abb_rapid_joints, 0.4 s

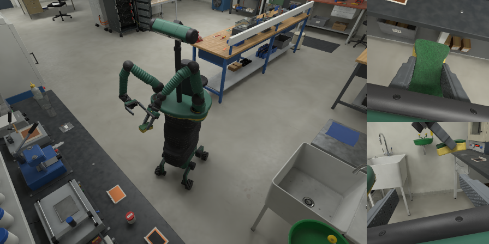R joints 65 41 6 126 48 91 5, 317 -244 194, 35 93 -9, 93 -33 13, 110. L joints -24 4 12 126 128 -14 63, 479 -48 237, 62 -23 -75, -35 -94 0, 44. Torso joints 659. Base. Camera 1342 745 1328, -65 -35 -68, -46 89 -1
T_ROB_R: MoveAbsJ [65.4,41.0,5.5,126.0,48.2,91.0,5.0], vmax, fine, tool0;
T_ROB_R: g_MoveTo 110.0;
T_ROB_L: MoveAbsJ [-24.1,4.0,12.4,126.4,127.8,-14.3,62.9], vmax, fine, tool0;
T_ROB_L: g_MoveTo 43.8;
Set_torso [659.2];
Set_base [0.0,0.0,0.0];

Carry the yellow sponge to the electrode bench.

T_ROB_R: MoveAbsJ [65.5,41.1,5.5,125.9,48.1,91.1,4.9], vmax, fine, tool0;
T_ROB_L: MoveAbsJ [-24.3,4.0,12.4,126.4,127.6,-14.4,63.2], vmax, fine, tool0;
T_ROB_L: g_MoveTo 42.2;
Set_base [50.1,-113.9,-3.7];
